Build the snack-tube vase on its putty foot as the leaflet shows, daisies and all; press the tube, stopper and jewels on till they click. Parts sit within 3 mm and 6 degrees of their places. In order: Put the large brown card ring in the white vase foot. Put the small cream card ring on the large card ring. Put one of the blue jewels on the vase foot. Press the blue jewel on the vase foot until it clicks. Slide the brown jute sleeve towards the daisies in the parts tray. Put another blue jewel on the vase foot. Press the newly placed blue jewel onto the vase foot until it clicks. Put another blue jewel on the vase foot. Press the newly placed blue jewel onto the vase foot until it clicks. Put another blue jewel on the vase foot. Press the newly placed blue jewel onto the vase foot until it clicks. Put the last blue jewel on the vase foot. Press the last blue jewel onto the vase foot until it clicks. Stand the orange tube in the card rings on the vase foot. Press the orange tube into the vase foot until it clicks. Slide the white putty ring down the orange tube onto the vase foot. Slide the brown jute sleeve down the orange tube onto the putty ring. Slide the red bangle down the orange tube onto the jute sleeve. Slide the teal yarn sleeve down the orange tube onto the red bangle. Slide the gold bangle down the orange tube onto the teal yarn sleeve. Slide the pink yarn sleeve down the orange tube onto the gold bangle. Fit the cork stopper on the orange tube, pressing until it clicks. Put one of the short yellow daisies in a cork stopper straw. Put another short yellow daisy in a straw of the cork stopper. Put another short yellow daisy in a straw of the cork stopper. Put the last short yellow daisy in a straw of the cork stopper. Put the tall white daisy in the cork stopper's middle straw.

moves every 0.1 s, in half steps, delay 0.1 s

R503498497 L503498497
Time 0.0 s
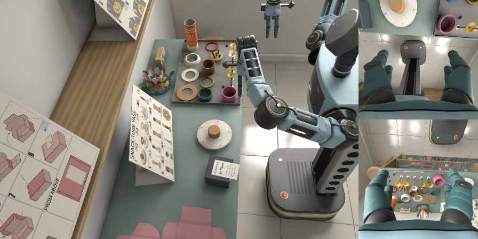C554 R576752553500600500491500400112t519434631i519566631m481566631r481434631e651713562 L536764479500600500509500600112t519566631i519434631m481434631r481566631e550722404

Rt500498499i500503499m500503499r500497499
Rt500490495i500511495m500511495r500489495
Rt500480489i500520489m500520489r500480489
Rt500476484i500525484m500525484r500475484 L501500498
Rt500481486i500520485m500520485r500480485
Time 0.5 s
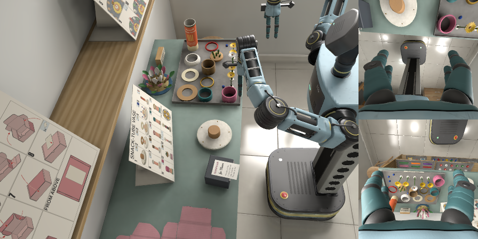C554 R577752553501600500491500400112t519420624i519578625m481578625r481422625e651713562 L536764479500600500509500600112t519566631i519434631m481434631r481566631e550722404

Rt500489491
hold
hold
hold
B504499505
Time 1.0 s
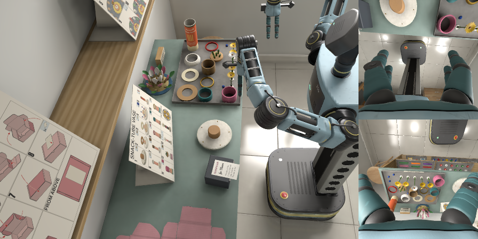C554 R577752553501600500491500400112t519405613i519594613m481594613r481406613e651713562 L536764479500600500509500600112t519566631i519434631m481434631r481566631e550722405

B513497519
B525494537
B535491551
B541490559
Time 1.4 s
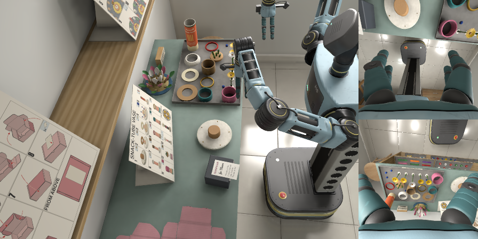C554 R567752551500600500497500400112t519405613i519594613m481594613r481406613e639713565 L531764475500600500503500600112t519566631i519434631m481434631r481566631e547722402

L494502498 B543491561
B539492556
R508496494 B531493545
B520495530
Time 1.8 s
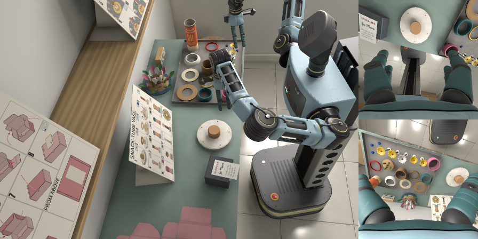C554 R530753543501600500515499401112t519405613i519594613m481594613r481406613e601713569 L508765461501600500485500599112t519566631i519434631m481434631r481566631e539722392

hold
hold
hold
hold
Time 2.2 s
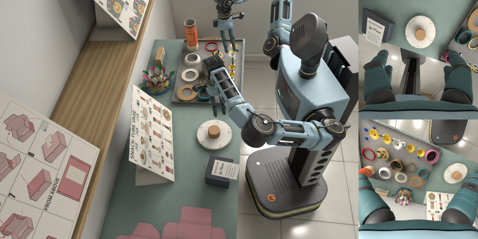C554 R521752539501600500520500402112t519405613i519594613m481594613r481406613e590713569 L504764456500600500480500598112t519566631i519434631m481434631r481566631e538722388

hold
hold
hold
hold
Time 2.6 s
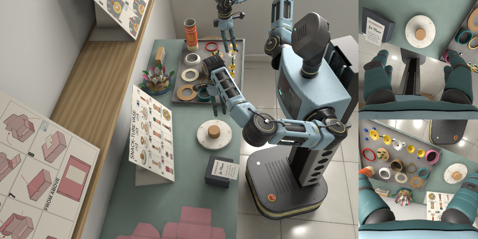C554 R521752539501600500520500402112t519405613i519594613m481594613r481406613e590713569 L503765456501600500480500598112t519566631i519434631m481434631r481566631e538722389

hold
hold
hold
hold
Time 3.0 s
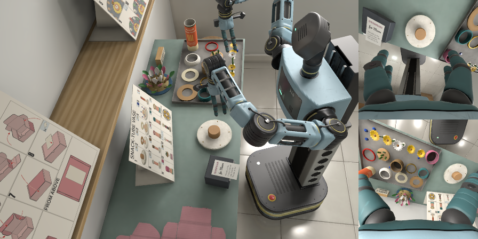C554 R521752539501600500520500402112t519405613i519594613m481594613r481406613e590713569 L504764456500600500480500598112t519566631i519434631m481434631r481566631e538722389

R497502503499496502500
R484508513493484505500
R464520524488468508500
R438538536482452511500e458562537
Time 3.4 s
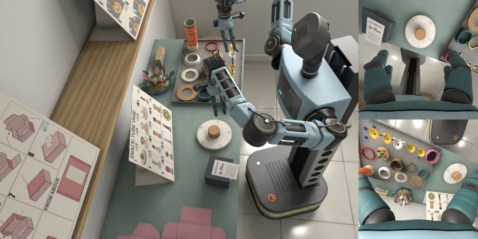C554 R520753540500600499523499403112t519405613i519594613m481594613r481406613e589714569 L504764456500600500480500598112t519566631i519434631m481434631r481566631e538722389

R416560544483436514500e440582543
R397586544483418517500e421602543
R382614533487404521500e403612533
R374638516493390520500e387616519
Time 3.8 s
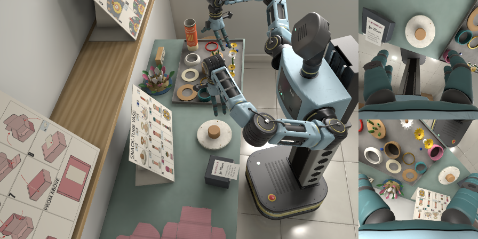C554 R507761546496599486554491416112t519405613i519594613m481594613r481406613e581726576 L504764456500600500480500598112t519566631i519434631m481434631r481566631e538722389

R370654492502382520500e374612500
R374660469511374518500e368604479
R384656448517372517500e369588462 Le500500503
R399642437524376515500e381570451
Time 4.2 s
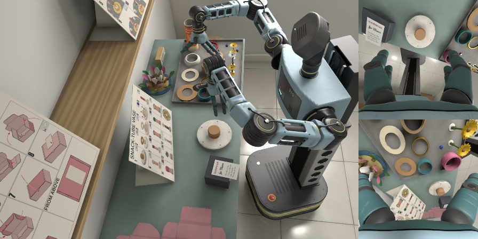C554 R486786547498598480595496468112t519405613i519595613m481595613r481406613e560745577 L504764456500600500480500598112t519566631i519434631m481434631r481566631e538722388

R414618434527384515500e392550445
R430592440528400511500e410536445
R448566450523420509500e428522452
R466540466518446507500
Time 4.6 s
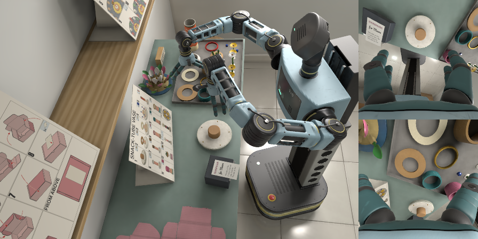C554 R470808538502600492594501535112t519405613i519595613m481595613r481406613e542755569 L504764456500600500480500598112t519566631i519434631m481434631r481566631e538722388

R483520480512470505500
hold
hold
hold
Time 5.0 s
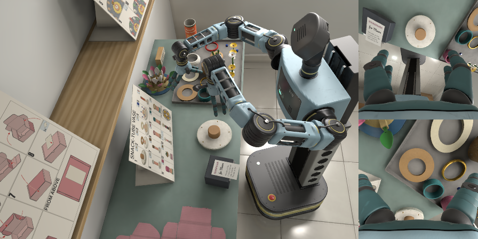C554 R466813534501600500583500556112t519405613i519595613m481595613r481406613e536757564 L504764456500600500480500598112t519566631i519434631m481434631r481566631e538722388

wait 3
R504496498
hold
hold
R503498497
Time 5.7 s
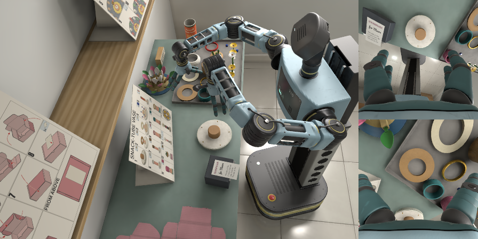C554 R466813534500600500583500557112t519405613i519595613m481595613r481406613e536757565 L504764456500600500480500598112t519566631i519434631m481434631r481566631e538722388

hold
hold
R503530500t500504503i500496503m500496503r500504503 L510500469500488500500
R503560500t500514509i500486509m500487509r500513509 L519500440500474500500
R503580497i500487508m500487508r500513508 L528500406500460500500
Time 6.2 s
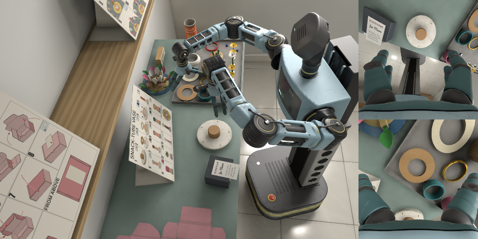C554 R466816534500600500583500556112t519408614i519593615m481593615r481407615e536757564 L504764454500600500477500597112t519566631i519434631m481434631r481566631e538722387

R503578497499500502500t500513508i500489506m500490506r500510506 L533500384500452500500
R503554497t500512508i500489507m500490506r500510506 L538500372500446500500
Rt500508505i500489507m500490506r500510506 L539500368498444499500
Ri500495504m500493505r500507505 L539500368498444499500
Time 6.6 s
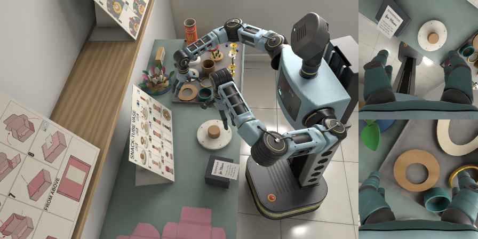C554 R466827533500600500583500556112t519424625i519578624m481579623r481421623e536761563 L509765435499600501451499587112t519566631i519434631m481434631r481566631e543722370

Rt500503502i500495503m500494504r500506504 L539500368498444499500
Rt500503502i500495502m500494502r500506502 L539500368498442499500
Rt500513505i500481506m500482506r500519506 L539500368500442497500e584514408
Rt500503501i500493503m500493503r500507503 L539500368500442497500e589514418
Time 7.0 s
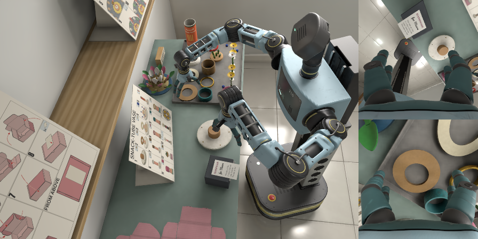C554 R466828533500600500583500556112t519429628i519571628m481571628r481429628e536761564 L515765413499600501426499567112t519566631i519434631m481434631r481566631e554724351

Rt500509503i500485505m500485505r500515505 L539500368500444497500
Rt500494498i500508498m500508498r500492498 L539500368497444497500
Ri500509497r500491497 L539500368497444497500
L539500368498442499500
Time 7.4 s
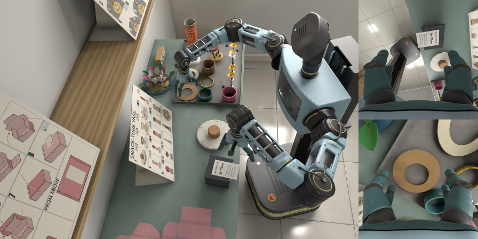C554 R466828533500600500583500556112t519434630i519563632m481563632r481437632e536761564 L521765392499600501408499539112t519566631i519434631m481434631r481566631e570727338

L539502368498442499500
L539502368498442499500
Rm500501499 L539502368498444499500
L539500368498444499500
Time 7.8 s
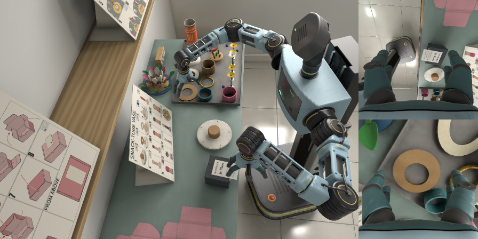C554 R466828533500600500583500556112t519430629i519570629m481571629r481430629e536761563 L527765370499600501400499507112t519566631i519434631m481434631r481566631e586734330

L539500368498442499500
L539500368497442497500
L538500372497444497500
L534500389497452497500
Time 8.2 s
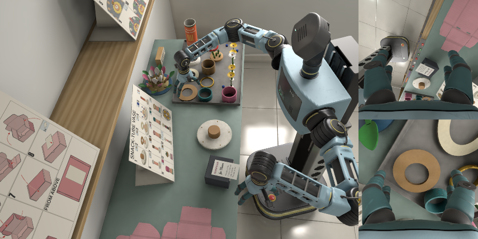C554 R466828533500600500583500556112t519430629i519571629m481571628r481429629e536761563 L533765348500600501403500475112t519566631i519434631m481434631r481566631e599740327

L527500413498462499500
L518500445497476500500
L509500471
hold
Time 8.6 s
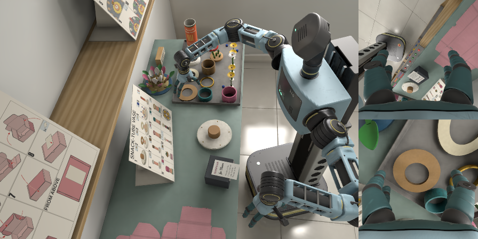C554 R466828533500600500583500556112t519430629i519571629m481571628r481429629e536761563 L537766334500600501411500455112t519566631i519434631m481434631r481566631e606744327

L503500497498498499500
hold
hold
hold
L503498503
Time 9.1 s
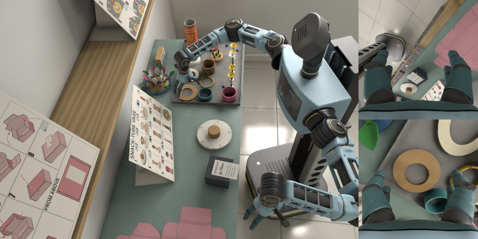C554 R466828533500600500583500556112t519430629i519571629m481571628r481429629e536761563 L537766333500600500411500454112t519566631i519434631m481434631r481566631e606744327

R502500501
hold
L503498500
L503498500
R502498501
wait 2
R500520497
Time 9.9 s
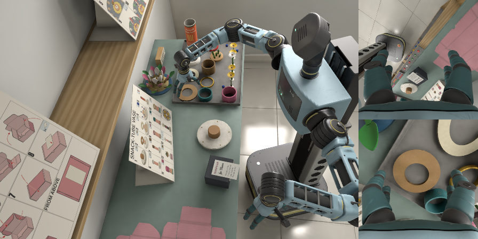C554 R466828533500600500583500556112t519430629i519571629m481571628r481429629e536761563 L537765333500600500411500454112t519566631i519434631m481434631r481566631e606744327

R498538493
R500546494
R500540497
R501524498
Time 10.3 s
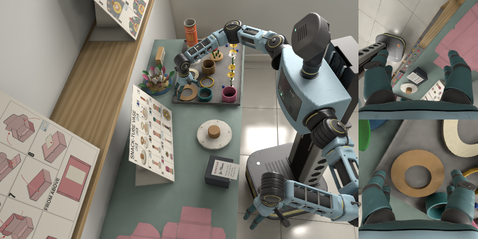C554 R465834532500600500582500557112t519430629i519571629m481571628r481429629e535763562 L537766333500600500411500454112t519566631i519434631m481434631r481566631e606744327

R502512501
hold
Rt500505503i500494503m500494503r500507503
Rt500512503i500488503m500488503r500512503
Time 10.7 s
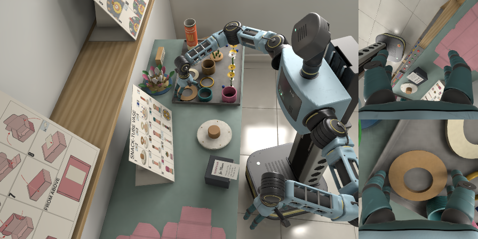C554 R465836533500600500583500556112t519430629i519571629m481571628r481429629e534764562 L537765333500600500411500454112t519566631i519434631m481434631r481566631e606744327

Rt500508502i500494502m500494502r500506502
Rt500506502i500491503m500491503r500509503
Rt500509503i500484504m500484505r500515504
Rt500514504i500475505m500475506r500524505
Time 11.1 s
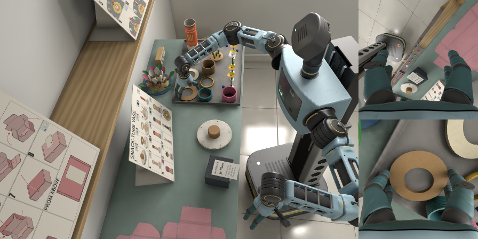C554 R465836533500600500583500556110t519437631i519564631m481564631r481437631e534764562 L537765333500600500411500454112t519566631i519434631m481434631r481566631e606744327

Rt500514503m500476505r500522504
Ri500477504r500522504
Ri500478504
hold
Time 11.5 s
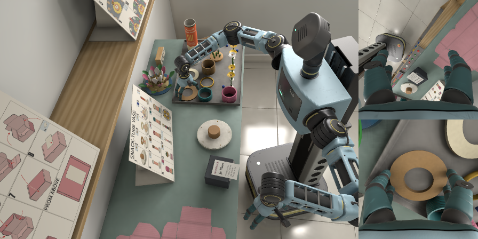C554 R465836533500600500582500557107t519439632i519562632m481563632r481439632e534764562 L537765333500600500411500454112t519566631i519434631m481434631r481566631e606744327

R503500500500500500500
hold
hold
R502474501
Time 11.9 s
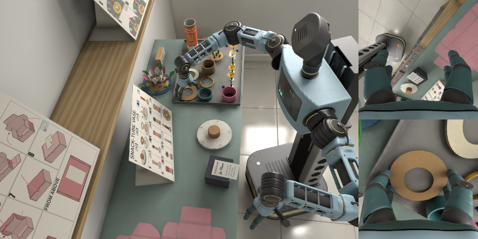C554 R465836532500600500582500557107t519439632i519562632m481563632r481439632e534764562 L537766333500600500411500454112t519566631i519434631m481434631r481566631e606744327

R502448501
R501432498
R505430491
R517442467500498500500
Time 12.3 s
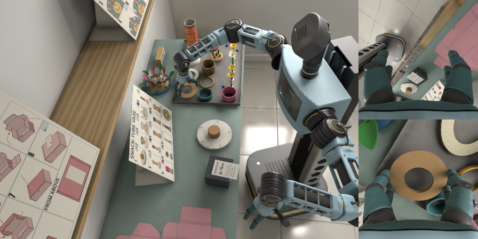C554 R465828532500600500583500557107t519439632i519562632m481563632r481439632e535762563 L537765333500600500411500454112t519566631i519434631m481434631r481566631e606744327

R531452439
R543464410501496498500
R552470389
R558476379498496499500
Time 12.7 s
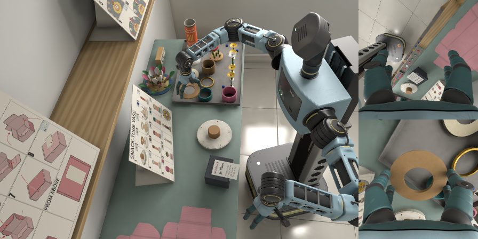C554 R470820522500600500582500558107t519439632i519562632m481563632r481439632e535760563 L537765333500600500411500454112t519566631i519434631m481434631r481566631e606744327

R560480375498496499500
R561484373498494499500e465506465
R561484373
R560484375498496499500
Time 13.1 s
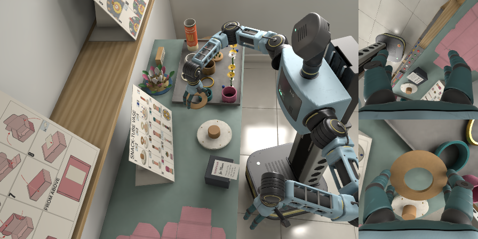C554 R480817501500600501580500560107t519439632i519562632m481563632r481439632e531761559 L537765333500600500411500454112t519566631i519434631m481434631r481566631e606744327

R560484375498496499500
R560486375498494499500
R561490376
R561498376498496499500
